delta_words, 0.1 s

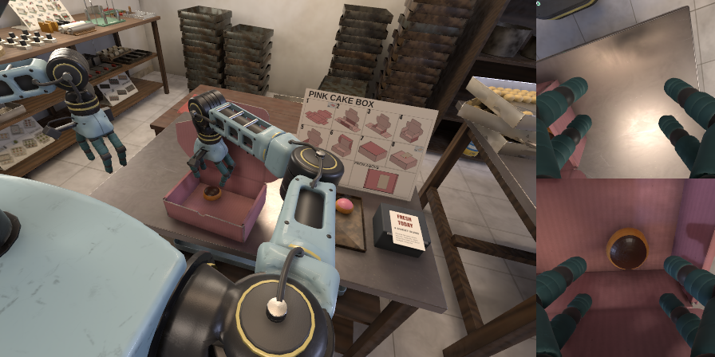R -124 498 574, -3 99 10, -94 -6 32, 62, tips 19 -39 131, 19 39 131, -19 39 131, -19 -39 131. L -381 427 531, 0 100 0, -83 0 56, 62, tips 18 39 131, 19 -39 131, -19 -39 131, -19 39 131. Base. Camera 1447, 5 66 75, 100 -8 0

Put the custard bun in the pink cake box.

R right 45 up 26 near 38 tipnear 1 ccw 1 open 1t500500500i500500500m500500500r500500500 L right 0 tipaway 0 open 1t500500499i500499499m500500500r500500500 B500500500
